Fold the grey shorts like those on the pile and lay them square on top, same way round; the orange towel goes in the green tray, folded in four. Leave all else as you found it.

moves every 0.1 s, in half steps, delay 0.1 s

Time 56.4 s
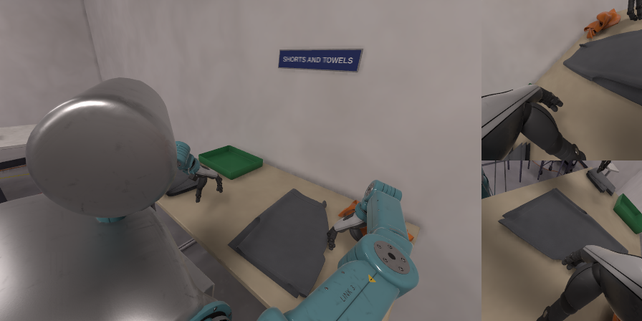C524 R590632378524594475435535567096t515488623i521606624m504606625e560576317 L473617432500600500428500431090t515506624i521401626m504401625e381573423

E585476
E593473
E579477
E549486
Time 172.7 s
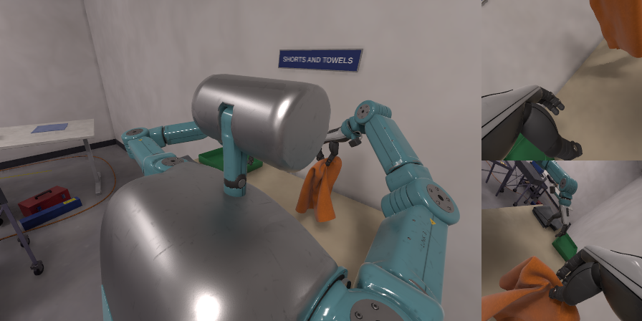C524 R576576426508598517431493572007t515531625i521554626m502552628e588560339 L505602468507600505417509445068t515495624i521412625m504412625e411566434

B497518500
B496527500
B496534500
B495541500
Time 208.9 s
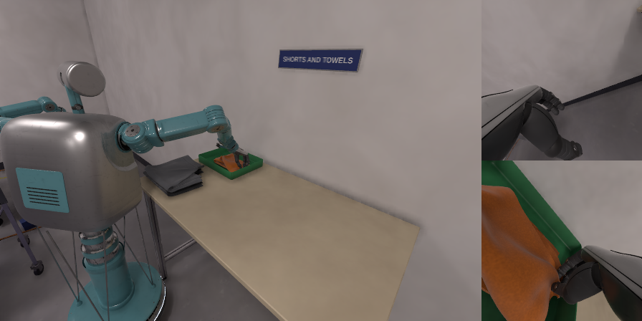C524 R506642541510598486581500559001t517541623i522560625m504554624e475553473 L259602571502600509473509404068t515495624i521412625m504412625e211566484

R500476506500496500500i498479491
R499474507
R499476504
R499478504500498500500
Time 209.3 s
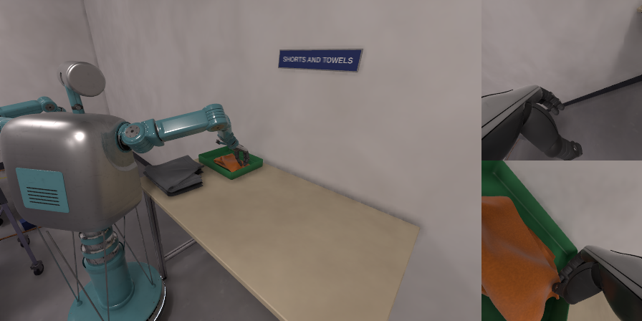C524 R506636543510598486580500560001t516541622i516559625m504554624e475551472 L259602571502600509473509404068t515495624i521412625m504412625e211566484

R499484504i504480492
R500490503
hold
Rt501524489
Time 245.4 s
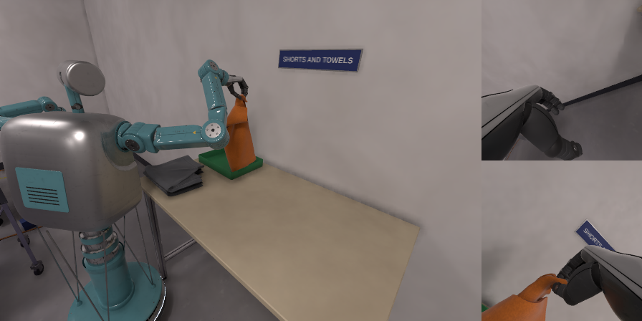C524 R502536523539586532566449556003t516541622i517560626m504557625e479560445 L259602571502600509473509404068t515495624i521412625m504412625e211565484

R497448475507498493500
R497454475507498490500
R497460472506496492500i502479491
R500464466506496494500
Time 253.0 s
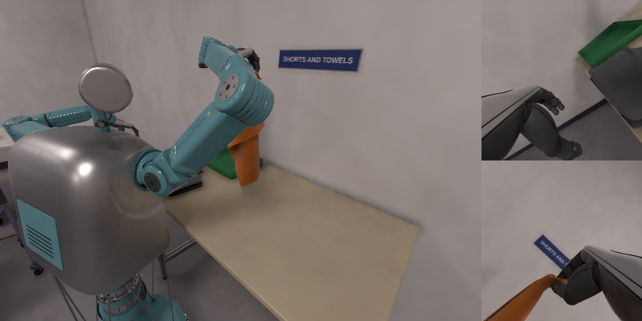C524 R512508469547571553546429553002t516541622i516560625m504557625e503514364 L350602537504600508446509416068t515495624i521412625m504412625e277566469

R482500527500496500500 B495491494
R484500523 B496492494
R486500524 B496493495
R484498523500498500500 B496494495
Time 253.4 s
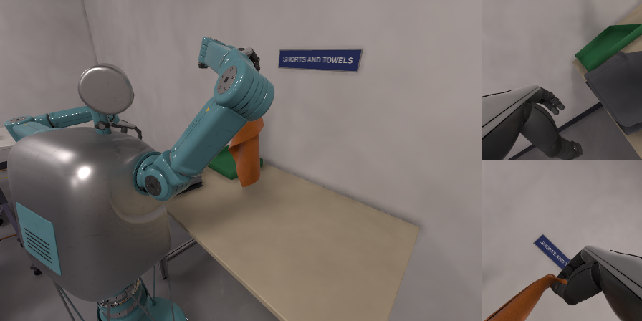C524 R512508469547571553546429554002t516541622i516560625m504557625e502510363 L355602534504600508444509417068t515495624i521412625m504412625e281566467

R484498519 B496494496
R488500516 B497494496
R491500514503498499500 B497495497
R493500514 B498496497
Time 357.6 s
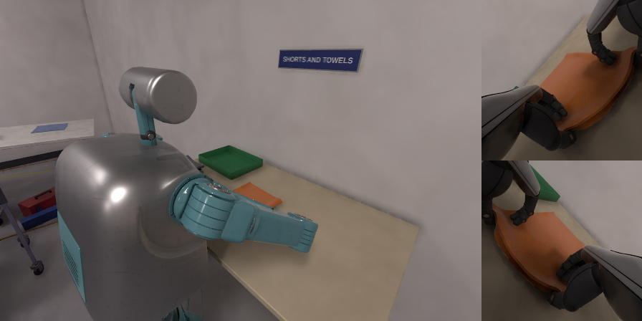C524 R499646428504600504566494575028t516527624i521569625m504571625e544607372 L473646461505600503414506449031t515476625i521430625m504430625e395588496

Rt502520493i499486496m500492498 Lt501480494i500512496m500506498
Rt500507498i499492498 Li500512496m500507498
R501506499t500511496i500489497m500495500 Lt502480493i499514496m500508498
Rt500513495i500487496m500494499 Lt502484494i499513497m500507499
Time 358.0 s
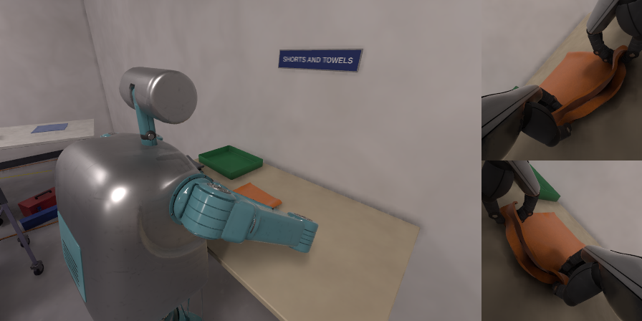C524 R499646428504600504566494575006t517542620i521562623m504564623e544607372 L473646461505600503414506449009t516460621i521438623m504435623e395588496

Rt500512495i500488496 L497508500i499512496
Rt500509497i499490497m500495499 Lm500507499
Rt500515494i499486495m501493498 Lt502483493i499514495m500508498
Rt501516493i499485495 L497510500t502482492
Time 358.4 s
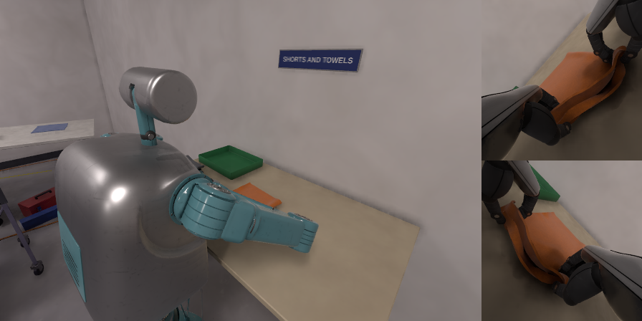C524 R499646428504600504566494575005t518542621i521561624m504563624e545607372 L474646461505600503414506449005t516459621i521440623m504437624e395588496

Rt501517493i499484495m500492498 Li500515495m500508498
Rt501517492i499484494 Lt502481492i500516495m500508498
Rt501518492i499483494m500492498
Rm501492497 Lt502480491i499516494
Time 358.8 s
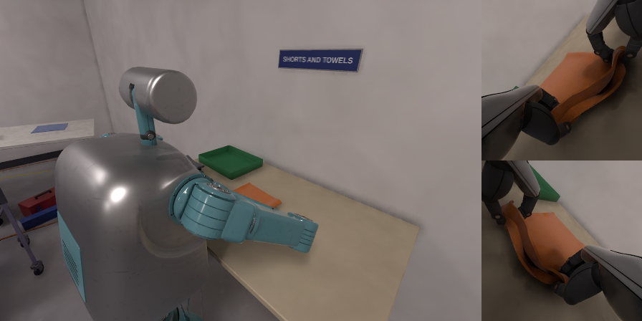C524 R499646428504600505566494575004t517542621i521560624m504562624e545607372 L474646461505600503414506449004t517459622i521440624m504440624e396588496

R500506497t501519492 Lt502479491i499517494m501508498
Ri500483493m500492497 Lm501508497
L496510502
Rt501520491i499482493m500491497 Lt502478490i499518493m500509497
hold
R500500500 L497504500
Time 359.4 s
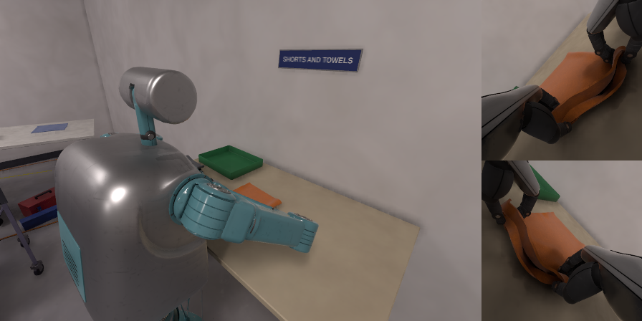C524 R499646428504600504566494575003t518543622i521560625m504561624e545607372 L473646461505600503414506449003t517459622i522441625m505441624e395588496

R503486500i499481493 L499490501t501477490
R507474501m501491496 L502478504499502501500t501477489
R507464504500498500500t501521490 L504468507499504501500t501476489i498518492
R509462505i499481492m500491496 L506462505500504500500m500508496
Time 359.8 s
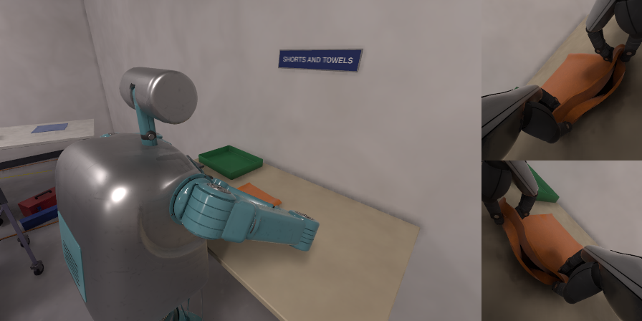C524 R500642429504600504566495575003t518542622i521560625m504560625e545606373 L473642462504600502414505450002t517459623i522442625m504442624e395587497

R510462507 L507462507500504500500t501476489
R512462508e512468511 L509462508501502499500
R513460509503500497500e516454515 L510460510
R516458512504498496500e520446514 L513460512503500497500m501508497
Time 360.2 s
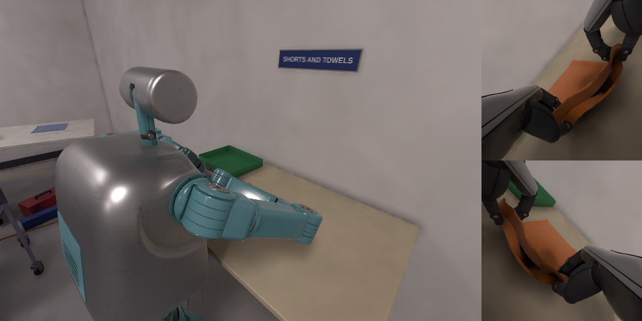C524 R502633430504600504566494575002t518542622i521560625m503560624e547601375 L475634463505600503413506452002t518459623i524442625m504443624e395582498

R519458512503498497500e522442509 L516460515503500497500
R522458515503500497500e520440505 L519460518501498496500
R525458518504500496500e518440501 L520458519503498494500
R526458519504500496500e518438498 L522458521
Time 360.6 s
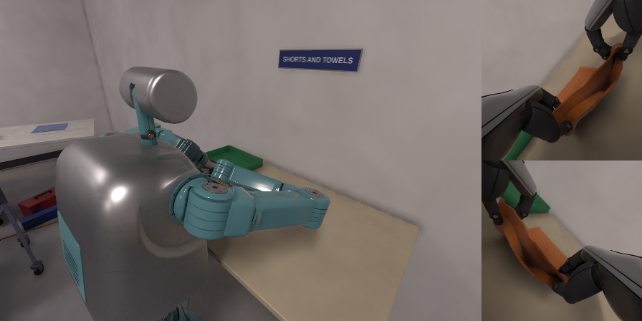C524 R507624434507600507565490576002t518542622i521560625m503560624e551589377 L479625467508600504413509451002t519459623i524442625m505443624e396577499

R526456519504498498500e517438494 L522458521504500496500
R525456520506498497500e513446493 L523458522503498494500i496519492m500508496
R528456520504498496500 L522456521503498494500
R528456520505498494500 L525454520504498493500
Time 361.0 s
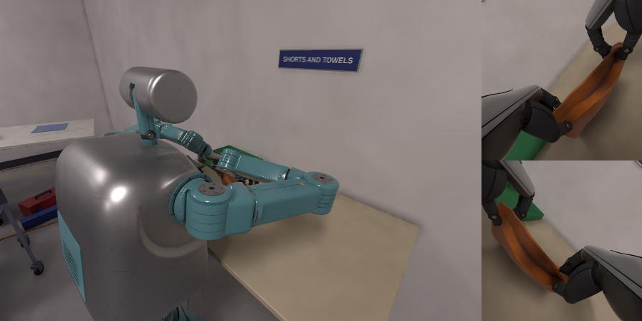C524 R512614438509599511564486576002t518542622i521560625m503560624e554576376 L484616471511599506414513450002t519459623i524441625m505443624e397572499

R530456520507498496500 L525456520504498493500
R532456522507498496500 L526458522504498493500e507476501
R530456523505498494500 L528458520504498493500
R530458523505498494500 L528458520505498494500
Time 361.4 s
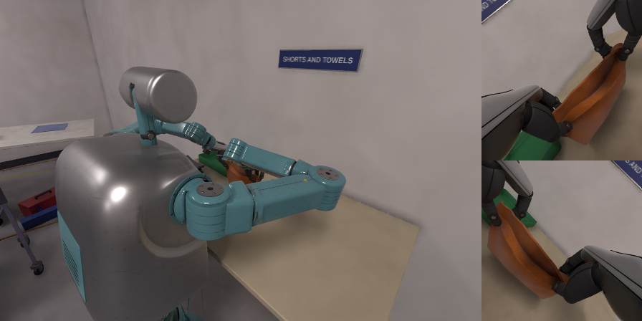C524 R519605443512598515562481576002t518543622i521560625m503560624e556571373 L490606476516598509416519450002t519459623i524442625m504443624e399567499

R530456523508498494500 L526458522507498493500
R532458522508498494500e505476486 L526458522505498491500
R530458523505498494500 L526456522504496493500
R528458523505498494500 L523458522504496493500t500476489
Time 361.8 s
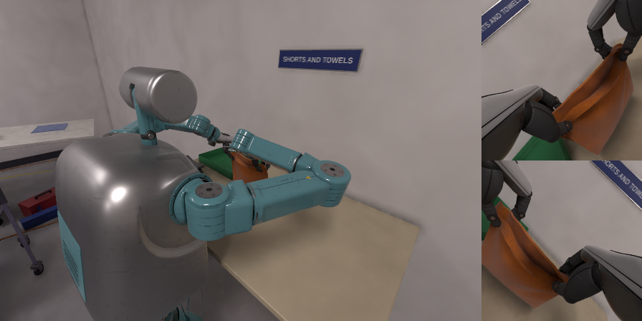C524 R525596448516597520560475576002t518543622i521560625m503560625e557566371 L496597481521597513418525449001t519459623i524441625m504443624e401564499

R526458525507498496500 L523458522504498493500
R523458525507496496500 L520458522504498493500
R522460523508496494500 L519460521505498491500m500509496
R522462523508496494500 L518460522505496491500e506482497
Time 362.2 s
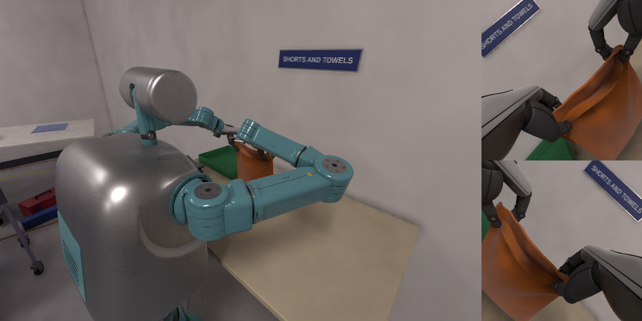C524 R530586454518595525557469576002t518543622i521560625m503560625e557562370 L501587486525595516420530448001t519458623i524441625m504443624e404560499

R519462523508496494500 L515460522507496493500t500476488e506482497
R518462522508496494500e499496504 L513462521507496493500e504484496
R516464524507498496500 L513464521504496493500
R516466524507498496500 L512464519504498493500
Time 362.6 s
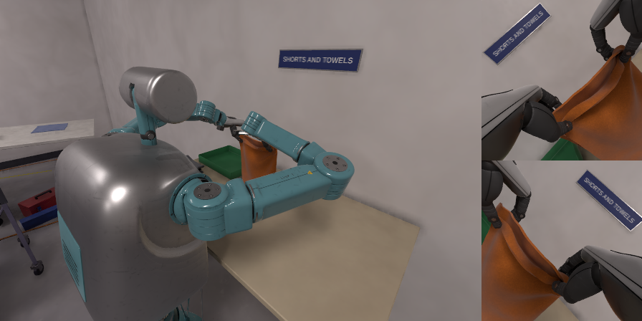C524 R535578459521593531554463576002t518543622i521560625m503560625e557560370 L504579490530593521424537447001t519458623i524441625m504443625e405557498

R515464522507496496500 L510466518504498493500
R512466519507496496500 L509466520504496493500
R512470519507498496500 L509468520505496494500
R511472521505498494500 L508470518505498494500
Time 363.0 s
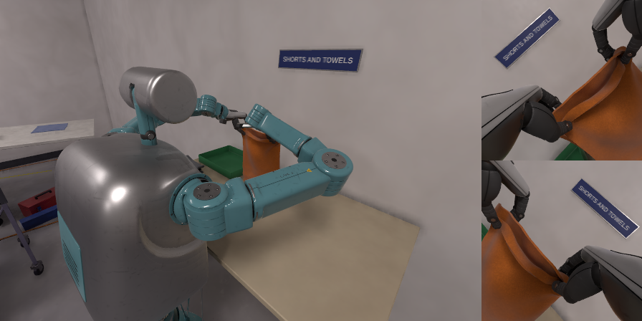C524 R538571464523591535551458575002t518543622i521560625m503560625e556558372 L507571495534591525427542447001t518458623i524441626m504443625e406555498

R510472518505498494500 L506472517504498493500
R507478513506498497500 L505478513
R503490506
hold
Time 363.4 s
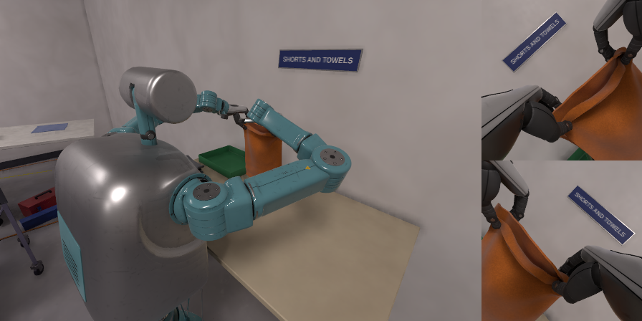C524 R540566468525589539549454574002t518543622i521560625m503560625e556557373 L508566498537589527429546447001t518458623i524441626m504443625e406554497

hold
hold
hold
hold
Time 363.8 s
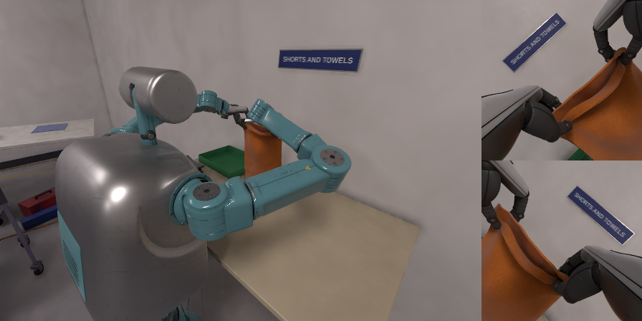C524 R540566468525589539549454574002t518543622i521560625m503560625e556557373 L508566498537589527429546447001t518458623i524441626m504443625e406554497

hold
hold
hold
hold
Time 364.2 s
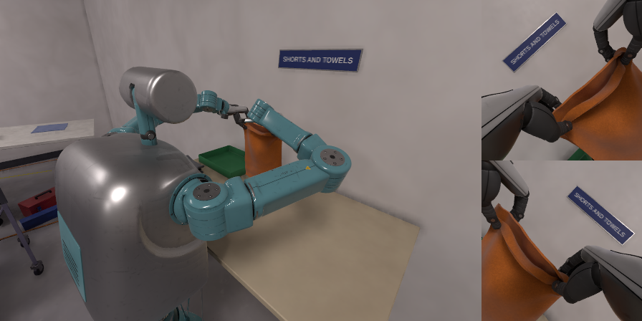C524 R540566468525589539549454574002t518543622i521560625m503560625e556557373 L508566498537589527429546447001t518458623i524441626m504443625e406554497

hold
hold
hold
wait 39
R512498511501498499500 L510496510503500497500
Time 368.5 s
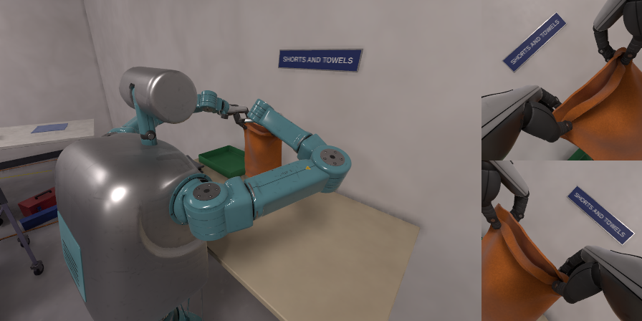C524 R540566468525589539549454574002t518543622i521560625m503560625e556557373 L508566498537589527429546447001t518458623i524441626m504443625e406554497

R525494523503498497500 L522494523504500496500
R532494530506498497500 L529494530504500496500
R534494534506498497500e499500504 L532492533504500496500e517498497
R538492536507498496500e497498506 L535490536505500494500e517498497
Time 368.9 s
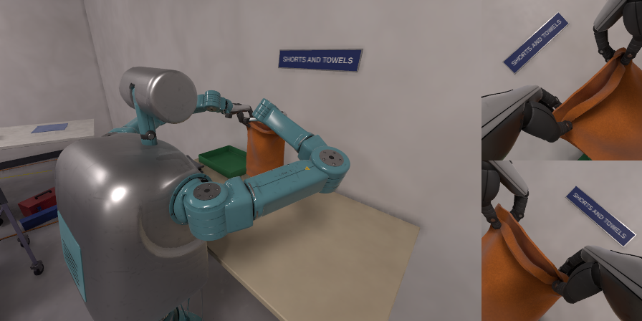C524 R545565473526587541547451574002t518543621i521560625m503560625e555558374 L513565503539587529430549448001t518458623i524441626m504443625e408554497

R541488538508496494500 L537490537505500491500e517502497
R542490540507496496500 L537490540505500491500
R542492540507498496500 L538490541505500491500
R542492540508498494500 L539490540504500493500
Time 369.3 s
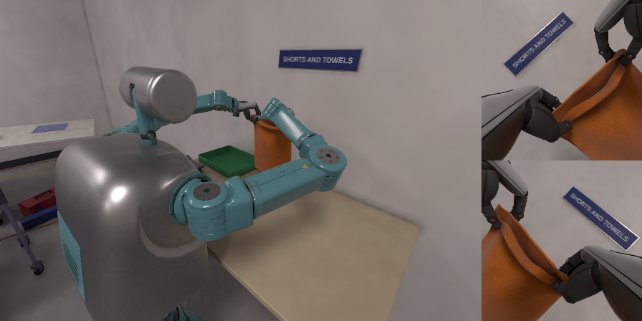C524 R554562482528584546544446572002t518544621i521560625m503560625e554558376 L521563511543584532433554450001t518458623i524441626m504443625e413554496

R542492540510496495500 L538490538505500494500
R539490537508496497500 L535490536507500493500
R536492534507498496500 L534490534505500491500
R532492533507498496500 L528492532504500493500
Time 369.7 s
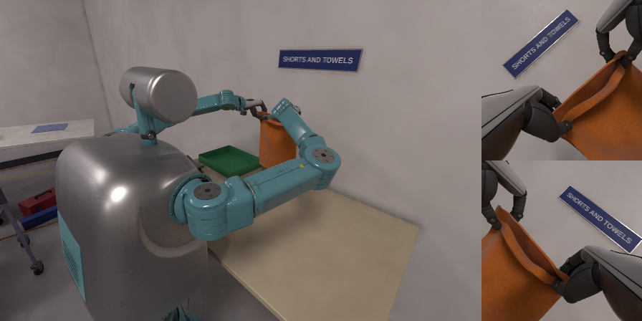C524 R562560490529581551541441570001t518544621i521560625m503560625e553559380 L529561520547581535435559452001t518458623i524441626m504443625e419555495

R528494526506498497500 L523494528504500496500
R517496514 L515496517
R507498504501500499500
hold
